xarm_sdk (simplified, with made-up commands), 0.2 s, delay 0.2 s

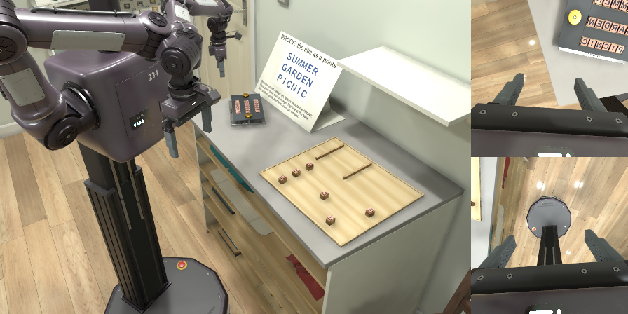R 305 -30 426, 0 0 -100, 0 -100 0, 110. L -198 711 160, 0 1 -100, 71 -70 -1, 80. Base. Camera 887 -610 1004, -48 62 -62, 81 59 -4
right.set_servo_cartesian([304.7, -29.9, 426.2, 179.9, 0.1, 0.0])
right.set_gripper_position(850)
left.set_servo_cartesian([-198.4, 711.4, 159.7, -179.6, -0.3, 45.6])
left.set_gripper_position(619)
base.move(0.0, 0.0, 0.0)

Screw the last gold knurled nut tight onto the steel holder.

right.set_servo_cartesian([304.6, -29.3, 426.2, 180.0, 0.1, 0.0])
left.set_servo_cartesian([-227.4, 700.0, 159.2, -179.8, -0.3, 55.7])
base.move(0.0, 0.1, 0.0)
